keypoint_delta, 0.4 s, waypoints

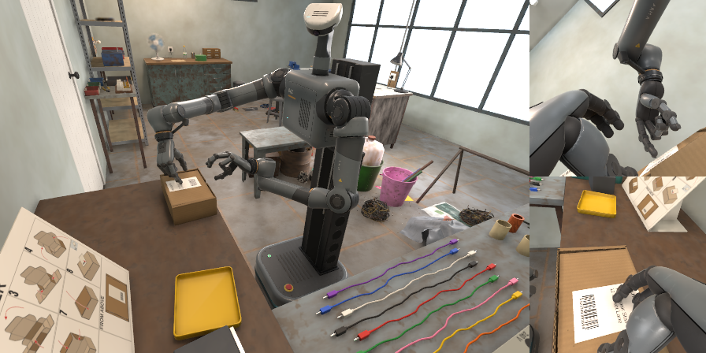R -295 513 897, 37 91 18, -13 24 -96, 36, tips 17 13 123, 27 87 125, 6 44 75, -13 40 66. L -171 497 906, -82 38 -43, 34 93 18, 51, tips 17 -12 123, 27 -80 125, 6 -80 124, -13 -40 66. Base. Camera 614, 2 49 87, 100 -4 0

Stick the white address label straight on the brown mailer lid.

R506510504500501496502499504t500501500i499492500m500500499r500500500 L517495497498496500501505501t500499499i500500500r500500500 B500500500
